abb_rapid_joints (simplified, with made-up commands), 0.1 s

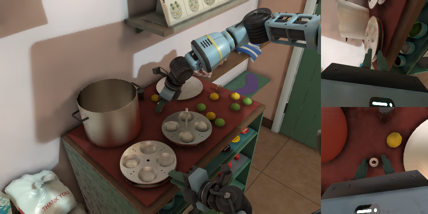R joints 95 47 -103 80 64 -47 49, 615 -341 29, 43 -1 -90, -3 -100 0, 40. L joints 42 28 -71 112 -31 -50 -21, 453 9 49, 84 -42 -33, -29 15 -94, 16. Torso joints 468. Base. Camera 304 495 699, 28 -75 -60, -95 -32 -4
T_ROB_R: MoveAbsJ [95.1,47.2,-103.3,80.4,63.5,-46.7,49.1], v10, fine, tool0;
T_ROB_R: g_MoveTo 39.8;
T_ROB_L: MoveAbsJ [41.5,28.5,-71.4,112.4,-31.5,-49.8,-20.5], v10, fine, tool0;
T_ROB_L: g_MoveTo 15.7;
Set_torso [468.5];
Set_base [0.0,0.0,0.0];

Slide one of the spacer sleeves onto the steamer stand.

T_ROB_R: g_MoveTo 0.0;
